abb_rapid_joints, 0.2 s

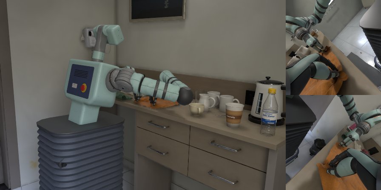R joints 60 66 -39 124 118 -80 -1, 422 -127 866, 0 0 -100, 3 100 0, 0, tips 14 35 105, 19 46 105, 3 42 106. L joints 76 54 -55 121 108 -73 10, 421 30 865, 0 0 -100, -1 100 0, 0, tips 15 -39 105, 17 -49 105, 3 -40 106. Torso joints 151. Base. Camera -782 -1291 1259, 68 71 -20, 73 -69 2
T_ROB_R: MoveAbsJ [59.7,65.8,-38.6,124.4,118.3,-80.0,-1.0], vmax, fine, tool0;
T_ROB_R: g_MoveTo 0.0;
T_ROB_R: Set_thumb [13.9,35.2,104.8];
T_ROB_R: Set_index [18.9,46.0,105.4];
T_ROB_R: Set_middle [3.1,42.4,105.9];
T_ROB_L: MoveAbsJ [76.1,53.6,-55.5,120.8,108.2,-73.3,9.7], vmax, fine, tool0;
T_ROB_L: g_MoveTo 0.0;
T_ROB_L: Set_thumb [14.8,-39.2,104.6];
T_ROB_L: Set_index [17.0,-49.3,104.9];
T_ROB_L: Set_middle [2.7,-39.5,106.0];
Set_torso [150.6];
Set_base [0.0,0.0,0.0];

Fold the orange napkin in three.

T_ROB_R: MoveAbsJ [58.8,65.7,-38.7,124.6,117.4,-79.6,-1.4], vmax, fine, tool0;
T_ROB_R: Set_thumb [14.6,50.4,98.7];
T_ROB_R: Set_index [17.3,35.8,101.2];
T_ROB_R: Set_middle [3.8,36.8,102.8];
T_ROB_L: MoveAbsJ [75.4,53.5,-55.7,121.0,107.3,-73.0,9.5], vmax, fine, tool0;
T_ROB_L: Set_thumb [14.3,-53.2,98.8];
T_ROB_L: Set_index [17.3,-41.9,102.5];
T_ROB_L: Set_middle [3.9,-33.3,102.6];
Set_base [0.0,-0.1,0.0];
